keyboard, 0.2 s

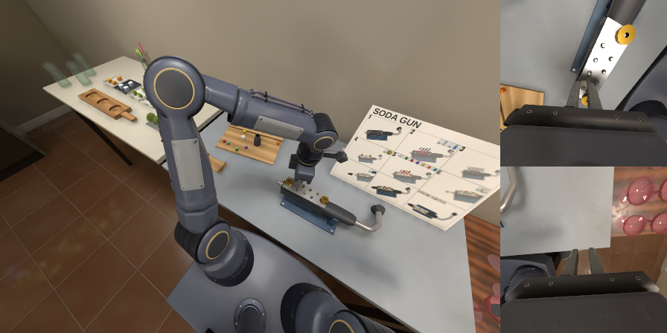R 513 438 -49, 0 100 0, 84 0 -54, 20. L 164 498 299, 0 100 0, -23 0 -97, 13. Base. Head 33 54. Camera 619, 0 81 58, 100 0 0

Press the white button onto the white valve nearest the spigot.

L> r4 x13
